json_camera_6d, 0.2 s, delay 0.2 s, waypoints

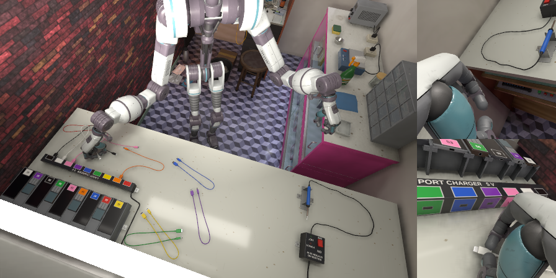R -630 97 1184, 0 57 82, -88 39 -28, 0, tips 24 45 132, 27 71 134, 9 54 84. L 602 -57 1108, -4 50 87, -54 -74 40, 2, tips 24 -42 133, 27 -75 135, 9 -54 93. Base. Camera 1102, 5 -50 -86
{"right": {"position": [-0.630, 0.097, 1.184], "rotation": [0.481, 0.718, -0.503, -0.877, 0.393, -0.278], "gripper": 0.000, "thumb": [0.024, 0.045, 0.132], "index": [0.027, 0.071, 0.134], "middle": [0.009, 0.054, 0.084]}, "left": {"position": [0.602, -0.057, 1.108], "rotation": [-0.838, 0.457, -0.298, -0.544, -0.736, 0.403], "gripper": 0.002, "thumb": [0.024, -0.042, 0.133], "index": [0.027, -0.075, 0.135], "middle": [0.009, -0.054, 0.093]}, "base": [0.000, 0.000, 0.000]}

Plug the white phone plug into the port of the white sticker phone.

{"right": {"position": [-0.629, 0.084, 1.162], "rotation": [0.476, 0.720, -0.506, -0.879, 0.388, -0.276], "gripper": 0.000, "thumb": [0.026, 0.056, 0.127], "index": [0.029, 0.062, 0.130], "middle": [0.009, 0.055, 0.080]}, "left": {"position": [0.602, -0.058, 1.109], "rotation": [-0.838, 0.455, -0.302, -0.544, -0.737, 0.400], "gripper": 0.003, "thumb": [0.024, -0.042, 0.133], "index": [0.027, -0.074, 0.135], "middle": [0.009, -0.054, 0.093]}, "base": [0.000, 0.000, 0.000]}
